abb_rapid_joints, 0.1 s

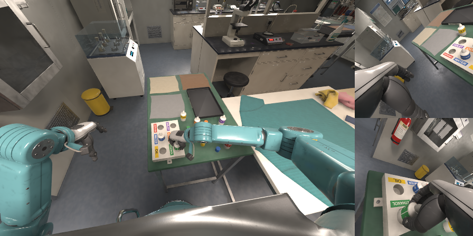R joints 52 36 -82 111 32 -53 35, 404 -48 868, 0 0 -100, 69 73 0, 29, tips 15 24 124, 21 68 125, 4 68 125. L joints 13 26 -3 144 22 -110 24, 379 254 1020, 0 0 -100, -100 0 0, 96, tips 15 12 123, 21 -106 124, 4 -106 125. Torso joints 375. Base. Head -8 50. Camera 123 -11 1427, 64 -9 -77, -14 -99 0
T_ROB_R: MoveAbsJ [52.2,35.8,-82.1,110.7,32.0,-53.5,34.7], vmax, fine, tool0;
T_ROB_R: g_MoveTo 28.6;
T_ROB_R: Set_thumb [14.9,24.4,124.3];
T_ROB_R: Set_index [21.3,67.8,125.5];
T_ROB_R: Set_middle [3.9,68.2,125.5];
T_ROB_L: MoveAbsJ [12.5,25.6,-3.5,143.8,21.7,-109.8,23.9], vmax, fine, tool0;
T_ROB_L: g_MoveTo 96.0;
T_ROB_L: Set_thumb [15.1,12.0,123.1];
T_ROB_L: Set_index [21.2,-105.7,124.2];
T_ROB_L: Set_middle [4.1,-106.2,125.3];
Set_torso [374.7];
Set_base [0.0,0.0,0.0];
Set_head [-8.0,50.0];

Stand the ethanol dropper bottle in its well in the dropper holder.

T_ROB_R: MoveAbsJ [51.6,35.5,-82.3,110.0,31.2,-52.8,34.7], vmax, fine, tool0;
T_ROB_R: g_MoveTo 14.0;
T_ROB_R: Set_thumb [15.9,37.5,120.9];
T_ROB_R: Set_index [20.9,59.3,123.5];
T_ROB_R: Set_middle [4.2,62.8,124.3];
Set_head [-8.1,50.0];
